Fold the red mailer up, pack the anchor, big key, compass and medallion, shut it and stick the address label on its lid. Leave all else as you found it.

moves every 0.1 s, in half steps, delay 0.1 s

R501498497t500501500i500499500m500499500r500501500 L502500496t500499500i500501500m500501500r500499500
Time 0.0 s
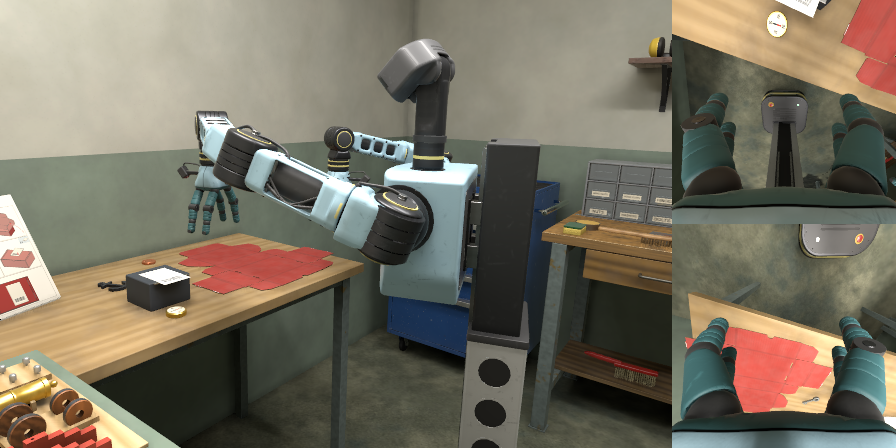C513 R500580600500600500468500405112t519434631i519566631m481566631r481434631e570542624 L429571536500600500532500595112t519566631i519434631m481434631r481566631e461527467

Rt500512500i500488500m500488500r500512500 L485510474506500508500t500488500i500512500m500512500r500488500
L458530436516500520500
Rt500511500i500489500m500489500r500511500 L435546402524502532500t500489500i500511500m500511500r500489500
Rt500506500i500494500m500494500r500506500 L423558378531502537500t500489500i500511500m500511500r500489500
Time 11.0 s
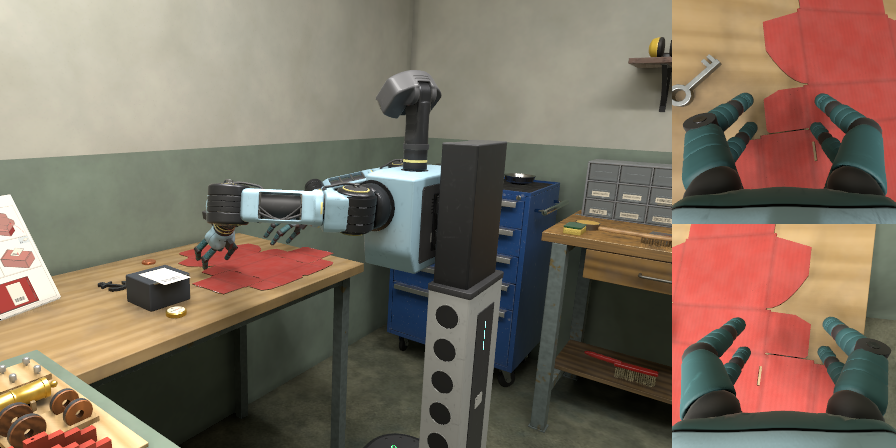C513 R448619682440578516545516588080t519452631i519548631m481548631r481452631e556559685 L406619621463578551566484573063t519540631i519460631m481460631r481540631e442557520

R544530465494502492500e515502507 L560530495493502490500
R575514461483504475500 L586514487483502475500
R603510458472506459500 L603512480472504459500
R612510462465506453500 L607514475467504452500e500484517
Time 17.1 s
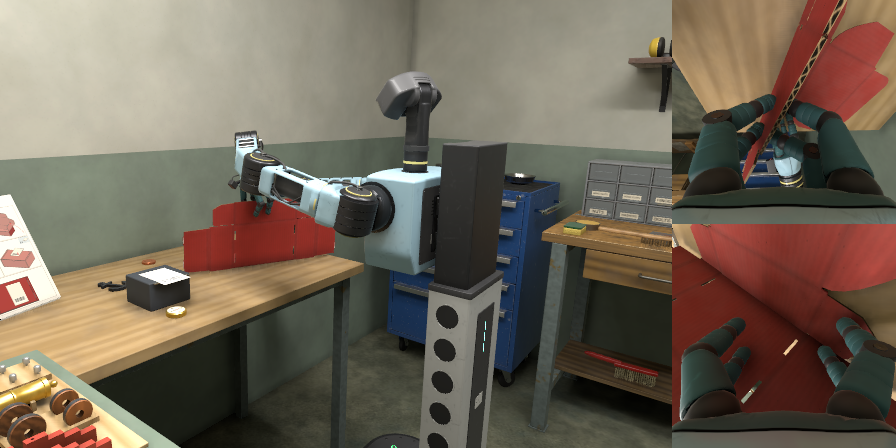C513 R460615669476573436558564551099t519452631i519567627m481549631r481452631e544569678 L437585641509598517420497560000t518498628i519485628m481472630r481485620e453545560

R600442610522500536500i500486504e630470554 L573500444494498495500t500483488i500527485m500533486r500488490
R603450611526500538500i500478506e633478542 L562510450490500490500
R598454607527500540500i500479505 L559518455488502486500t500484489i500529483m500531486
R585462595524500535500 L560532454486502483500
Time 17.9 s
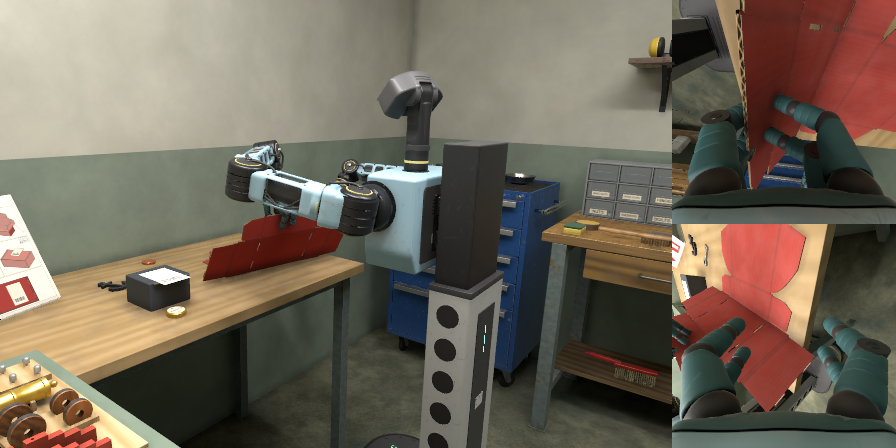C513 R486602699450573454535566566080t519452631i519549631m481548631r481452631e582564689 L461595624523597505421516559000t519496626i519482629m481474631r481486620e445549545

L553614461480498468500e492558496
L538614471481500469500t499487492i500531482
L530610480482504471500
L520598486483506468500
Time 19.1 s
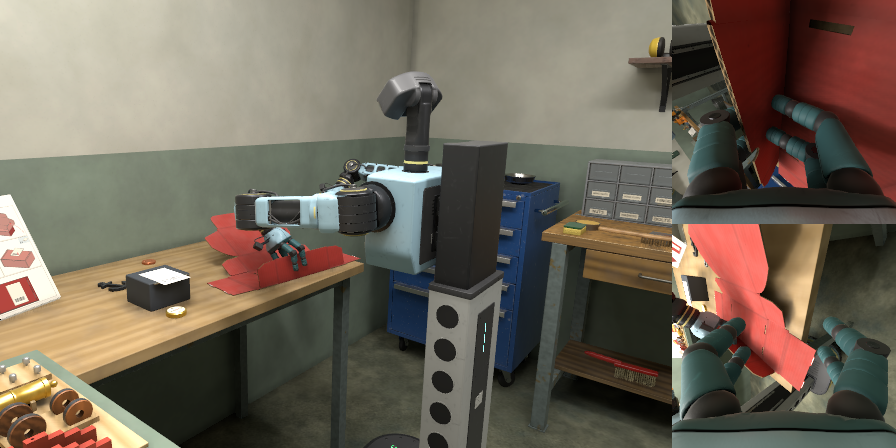C513 R486602699450573454535566566080t519452631i519549631m481548631r481452631e582564689 L469624619557580480437558552000t519495626i519482629m481476630r481487621e449568556

L518488480533490548500
L516490484527492535500
L510494490
hold
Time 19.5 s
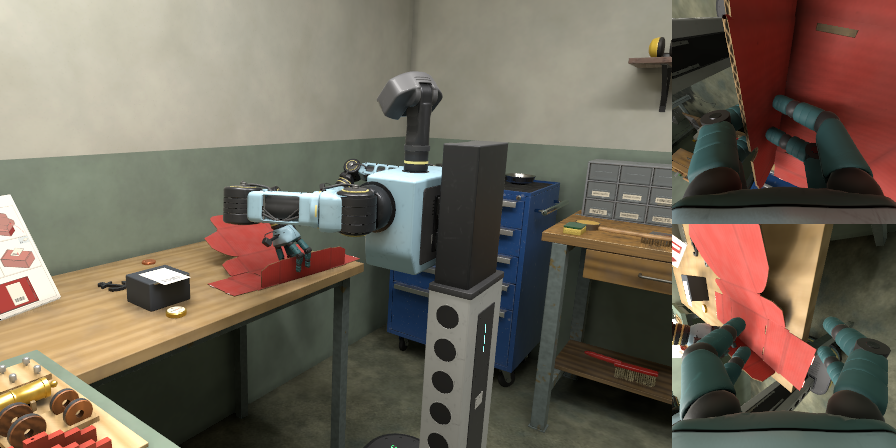C513 R486602699450573454535566566080t519452631i519549631m481548631r481452631e582564689 L471623617536593495424533556000t518496626i519483629m481476630r481487621e444562545

hold
Lt500489494r500483486
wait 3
R499498496
hold
hold
Lt500490494i500532480r500483485
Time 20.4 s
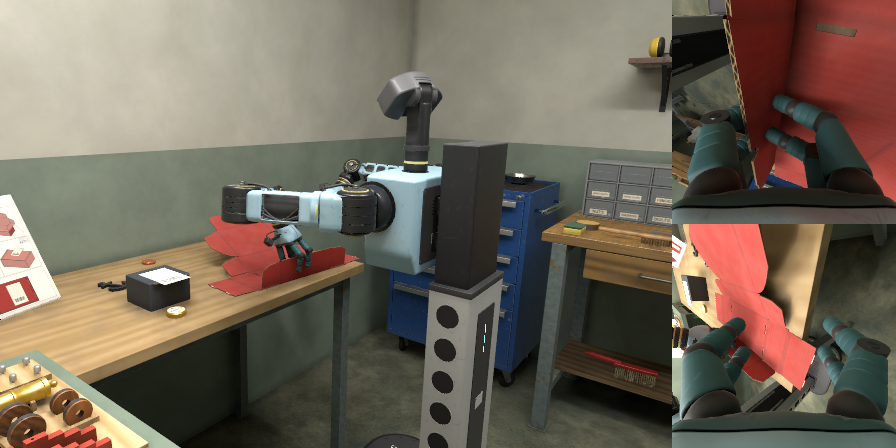C513 R486602699450573454535566566080t519452631i519549631m481548631r481452631e582564689 L471622617535594497423530556000t519496627i519482629m481476630r481487621e444561543

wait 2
R470526470514506517500t500511500i500488500m500489500r500512500 L502500496503500501500
R440554444526512531500 L502500496505500504500
R423578427533516541500t500511500i500489500m500489500r500512500 L504500495
R424586426532516539500t500510500i500489500m500489500r500511500 L504500495505500504500r500482484
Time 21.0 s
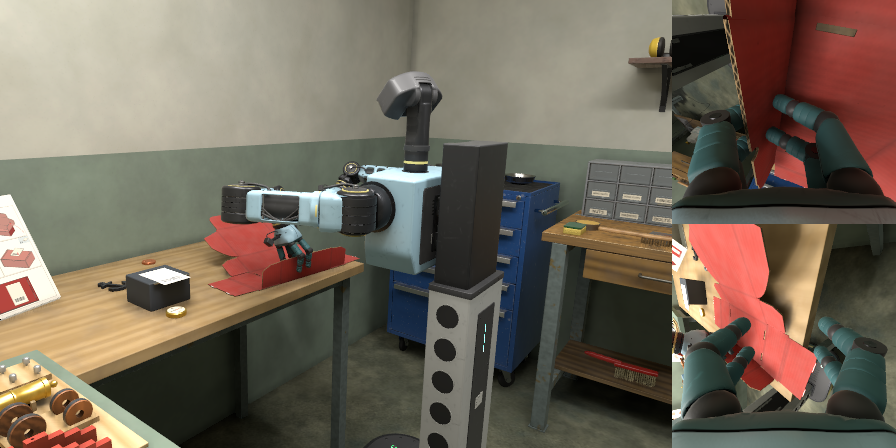C513 R480607695442572461532564570062t519462631i519540631m481540631r481461631e584567689 L471622617534594498422529556000t519496627i519482629m481476630r481487621e443561542

R439584433523510530500t500504499i500494499m500494499r500506499e493526497
R449574440512506518500t500513497i500480496m500480496r500520496
R452548438t500504499i500495499m500495499r500505499
R452520431504504502500t500513498i500482496m500482496r500518496 Lt499491495i500532479
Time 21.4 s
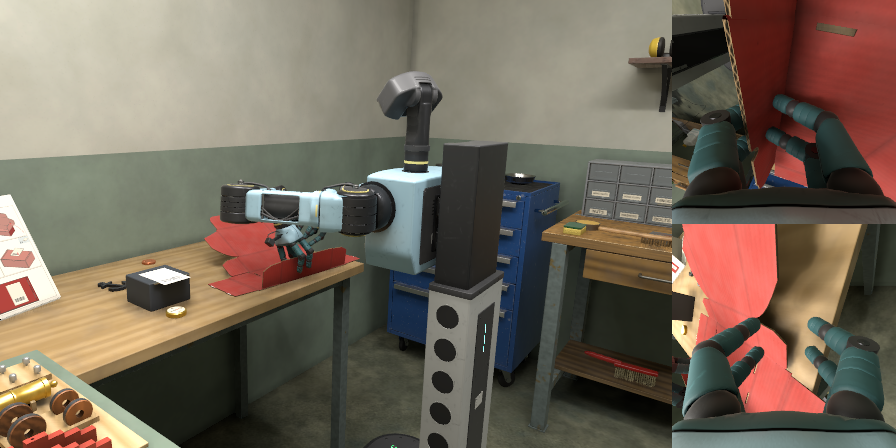C513 R471618687430567473527559576044t519470630i519530630m481530631r481471630e584570689 L471622617532595500422527557000t519496627i519482629m481476630r481487621e443560541

R466482429508506494500t500496502i500506502m500505502r500493502
R480454429515510487500
R489436428522516480500t500493501i500510502m500511502
R483436426531520474500m500507501r500495501
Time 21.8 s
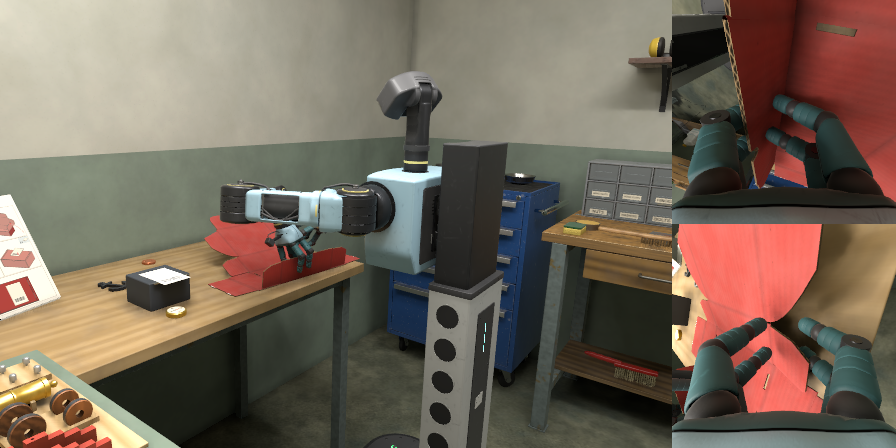C513 R464618675432570479532554578039t519472631i519527631m481528631r481473631e577566689 L471622617532595500422527557000t519496627i519483629m481476630r481487621e443560541

R466450426537526472500m500504500
R447470427542528473500
R433494432543530478500m500498500 L501502497500500500500
R426514439544528482500m500495499 Lt500492496r500482483
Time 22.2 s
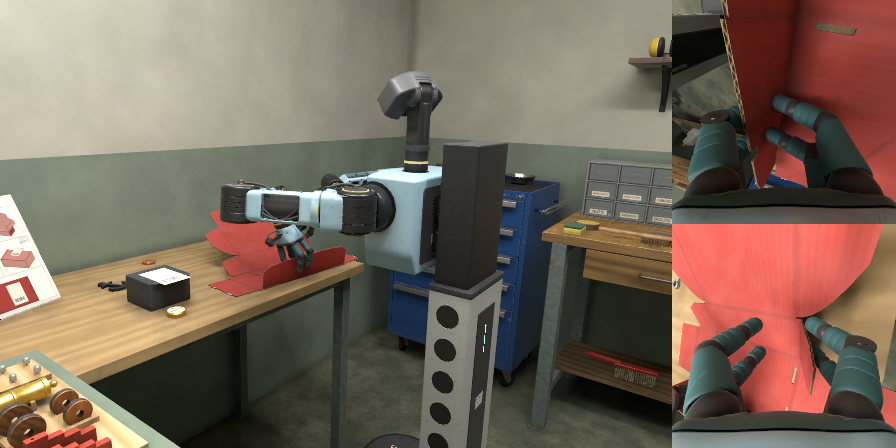C513 R459611665442581502548533581043t519470631i519530631m481536632r481470631e561558686 L471622617532595500422527556000t519495627i519482629m481476630r481487621e443561541

R430532451539524486500m500494499
R439546464533520487500m500493499
R454544476525516490500m500493499
R474532487m500493500
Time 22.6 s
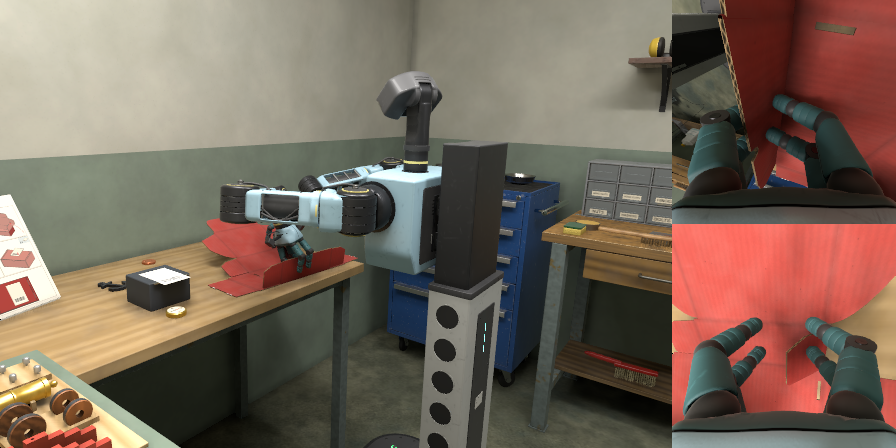C513 R448616658451583525561512579044t519470631i519530631m481533631r481470631e541558677 L471622616532595500421526556000t519496627i519482629m481476630r481487621e443560541

R509498503497502495500
R548464520478496496500m500496500
R586440533459500494500e600476560
R612436539449510494500 Lt499493497i500533478r500481482
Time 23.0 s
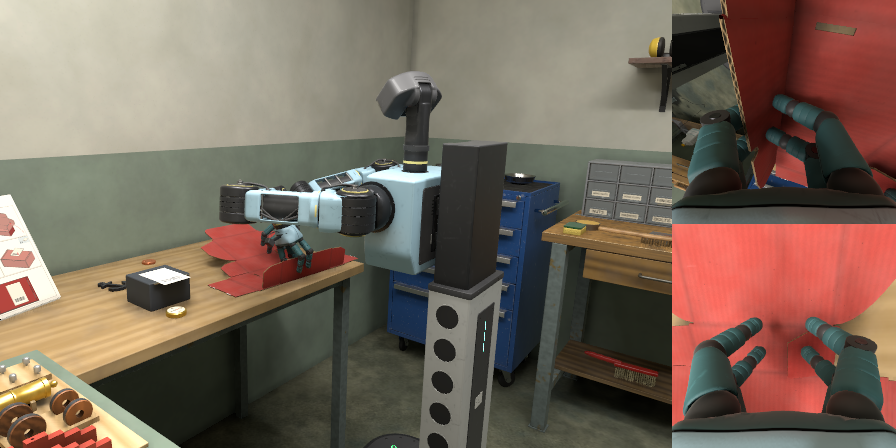C513 R448617658454584527563510577044t519470631i519530631m481527631r481470631e542558677 L471622616532595500422526556000t519496627i519482629m481476630r481487621e443560541

R629450535442536489500m500502500
R639470528438560484500m500503500
R644488522436582481500
R646502518435592477500
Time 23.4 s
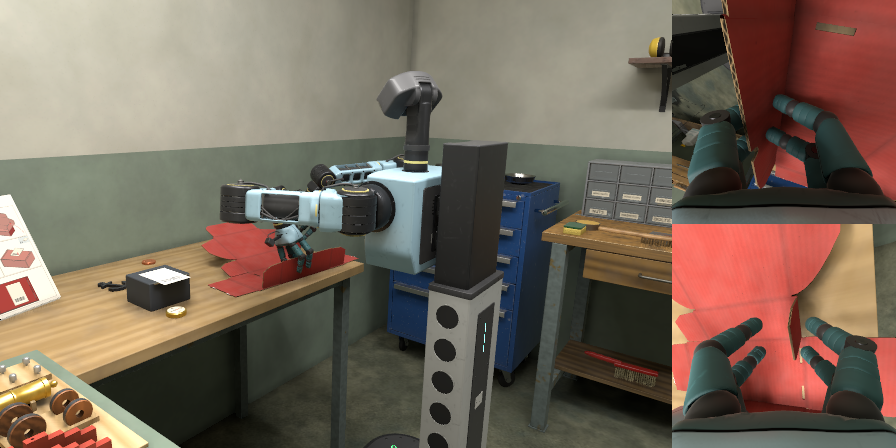C513 R467608663459591508573528562044t519470631i519530631m481528631r481470631e561555686 L471622616532595500422526556000t519496627i519482629m481476630r481487621e443560541

R643514510434598475500
R636524503434600475500
R626538493434600475500
R616548485436600474500
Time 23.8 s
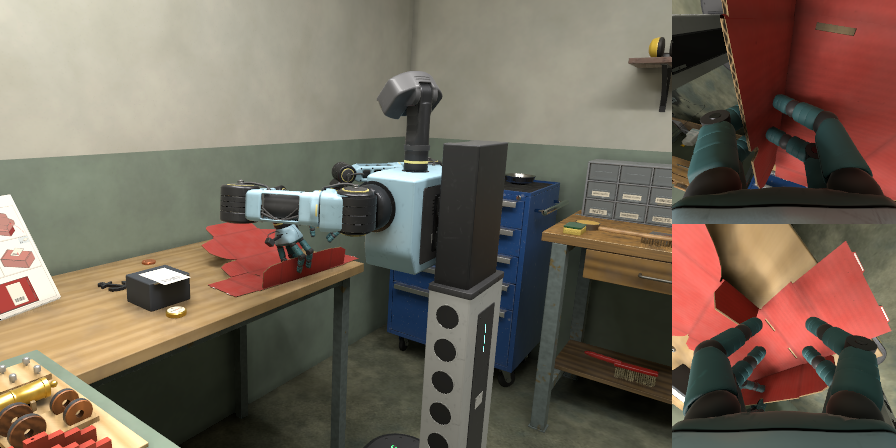C513 R492610665470595491595530499044t519470631i519530631m481530631r481470631e585559689 L471622616532595500422526556000t519496627i519482629m481476630r481487621e443560541

R605552476436598474500
R590550469440590476500
R546538458453570481500
R499524452469544487500e492504503
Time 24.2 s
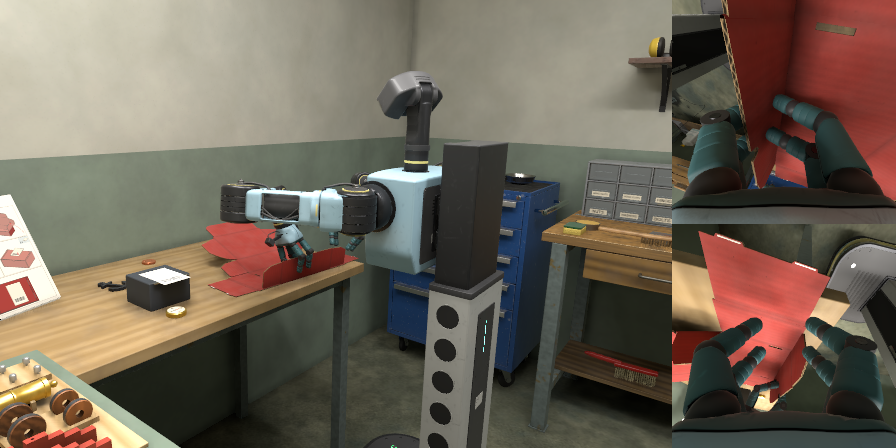C513 R506617662472593476586512450044t519470631i519530631m481530631r481470631e597562687 L471622616532595500422526556000t519496627i519482629m481476630r481487621e443560541

R451510468485522493500e443500513
R424500492e418498515
R411496508495502496500e407500513 L499502498502500499500
R405492510495498496500e396498508
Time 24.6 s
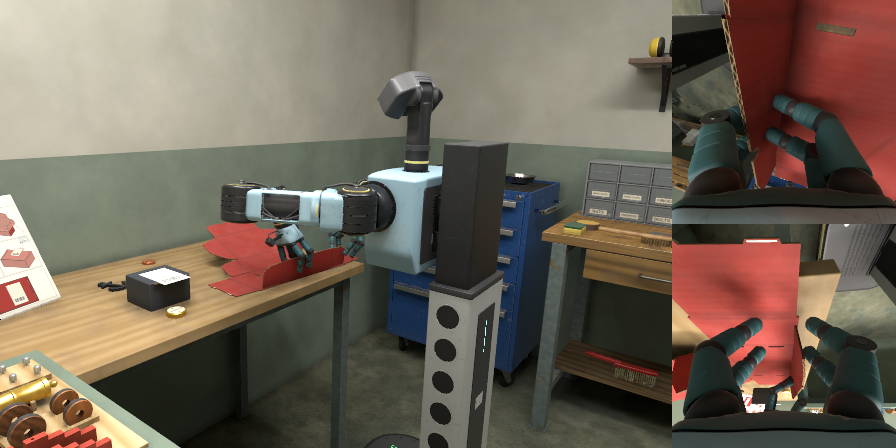C513 R503620657472591469574500433044t519470631i519530631m481530631r481470631e593562688 L471622617532595500422526556000t519496627i519482629m481476630r481487621e443560542

R405494493492494491500e387500502
R408498469489492488500
R423504444486490483500 Li500533477m501528487r500481481
R442506426485490481500m500498500
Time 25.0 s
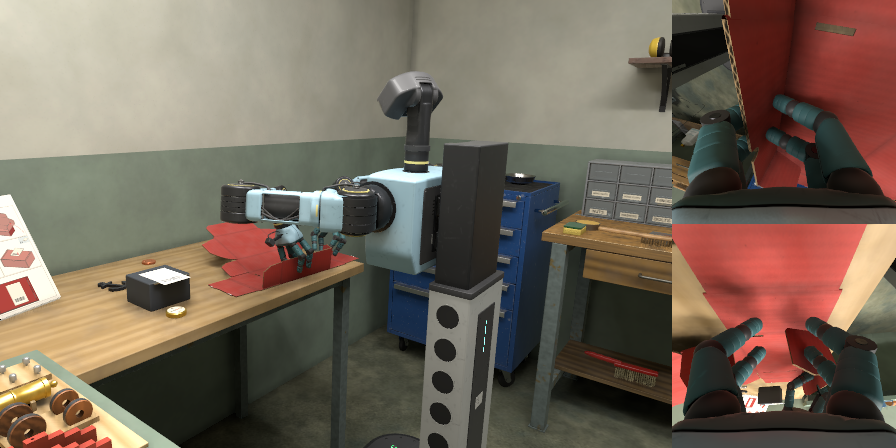C513 R487620656478590463576492436044t519470631i519530631m481532631r481470631e571563689 L471622617532595500421526556000t519496627i519482629m481476630r481487621e443561541

R468508418483488483500m500497500
R488510419483490483500
R502508436486492487500
R504506456492494491500m500500501
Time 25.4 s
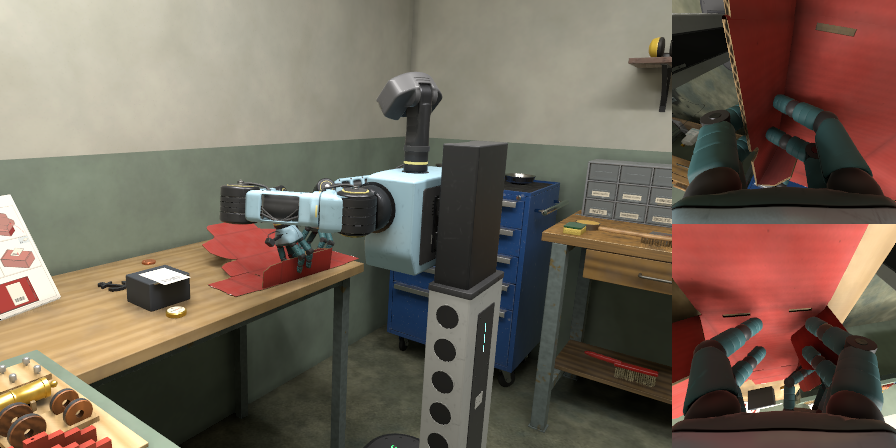C513 R481621645489588455579480441044t519470631i519530631m481529631r481470631e562564687 L471622617532595500421526556000t518496627i519483629m481476630r481487621e443561541

Rm500501501
R502502489m500502501
R502500496499500498500
Rm500502500
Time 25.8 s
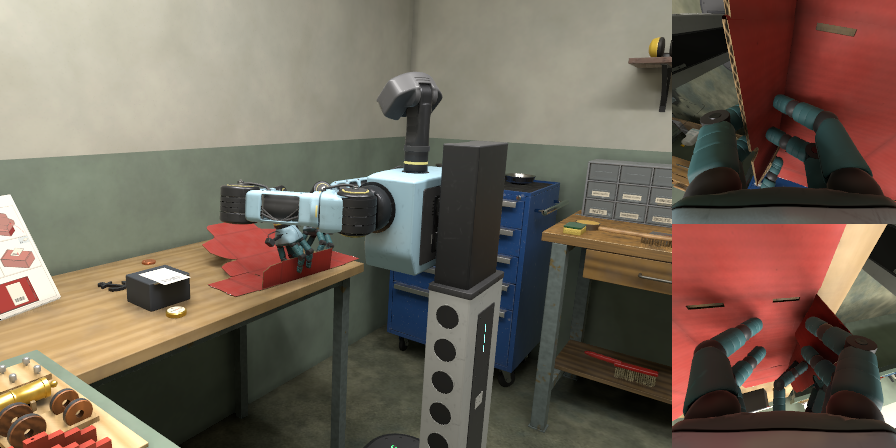C513 R481622640493587451579475444044t519470631i519530631m481528632r481470631e559565686 L471622616532595500421526556000t518496627i519483629m481476630r481487621e443561541

Rm500503500
hold
hold
Rm500503500
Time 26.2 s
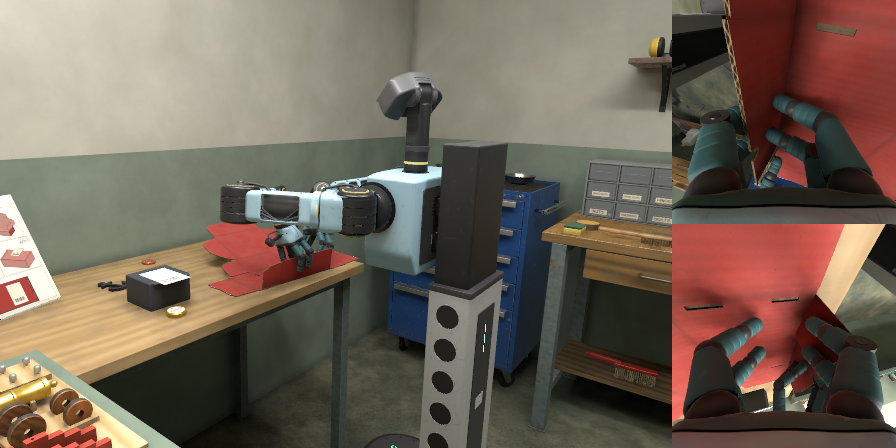C513 R482622640494587451579474444044t519470631i519530631m481529631r481470631e559565686 L471622616532595500421526556000t518496627i519483629m481476630r481487621e443561541

Li500534476r500480480
R502500499
hold
hold
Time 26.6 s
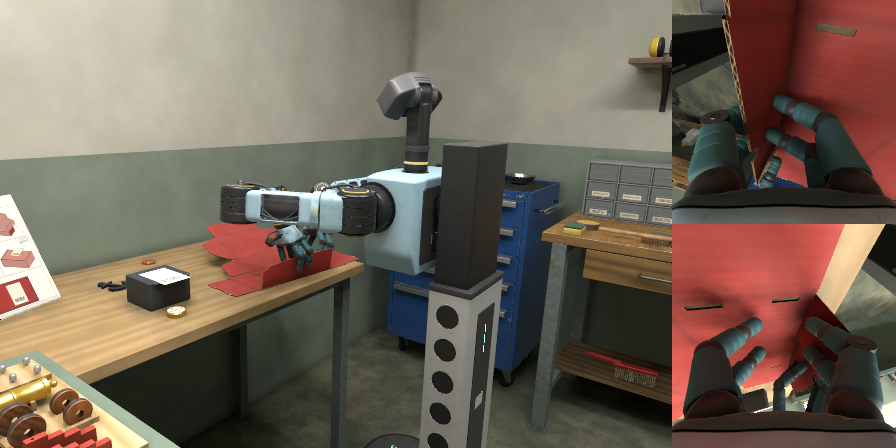C513 R482622640494587451579474444044t519470631i519530631m481530631r481470631e559565686 L471622616532595500421526556000t518496627i519483629m481476630r481487621e443561541

R499460503t500505500i500495500m500495500r500505500
R497422509501500502500
R507404527501502504500t500505500i500495500m500495500r500505500
R522416546503504508500t500504500i500495500m500495500r500505500
R549448575505506514500i500494499m500494499r500506499
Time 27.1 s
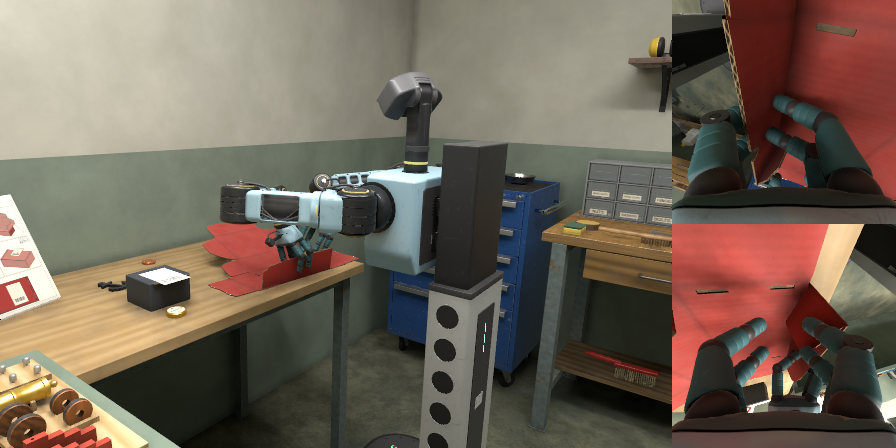C513 R482612642492587451579476444034t519475631i519525631m481525631r481475631e562561687 L471622616532595500421526556000t518496627i519483629m481476630r481487621e443561541

R572478601506510520500t500512497i500482495m500481494r500519494
R587500620507512524500t500501500i500499500m500498500r500501500
R596510628505512525500m500503501
R599516629505512525500 L502500499
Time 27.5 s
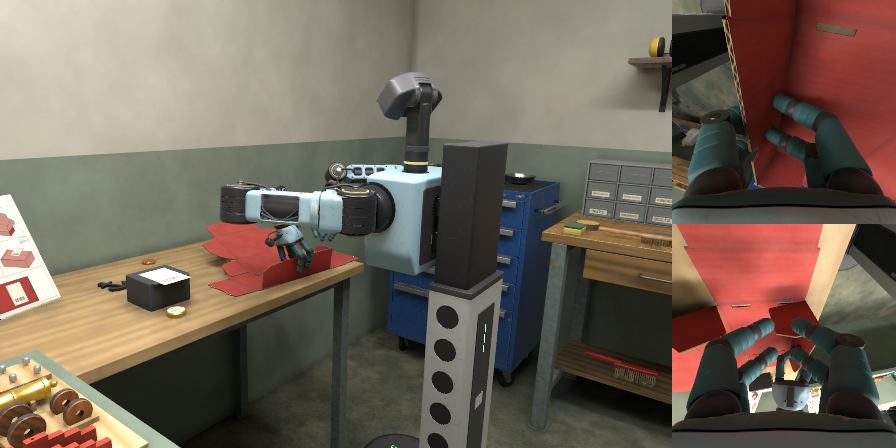C513 R492607658480587455578486439018t519482630i519516629m481516629r481484629e583561689 L471622616532595500421526556000t518496627i519483629m481476630r481487621e443561541

R596524626505512525500
R589540616500510524500 L501498497505500497500
R583558603493508525500 L499494496509500492500
R571572585484504523500r500499500 L495490493512500489500
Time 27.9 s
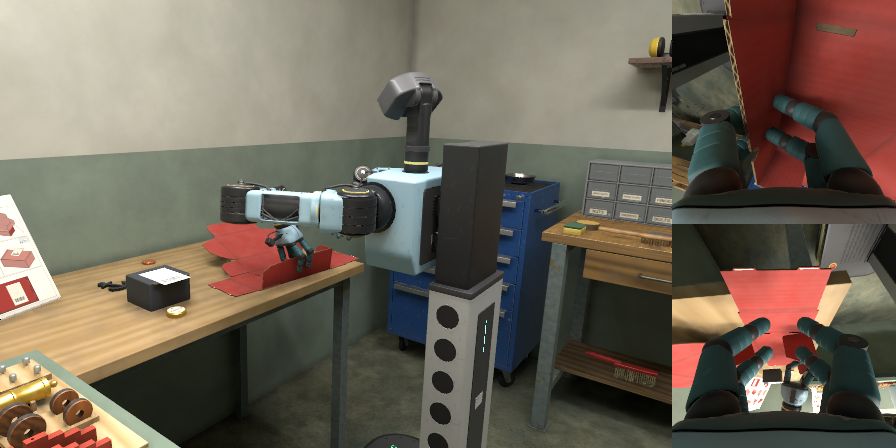C513 R507612678465583457575498434027t519478631i519522631m481521631r481479631e603563686 L471622616532595501422526556000t518496627i519483628m481476630r481487621e443561540

R555578562482502520500 L494488492515502487500
R527564528486502515500 L493486490517502486500
R498544497e492506503 L493486490516500484500
R467522459e477504509 L494490492513500486500
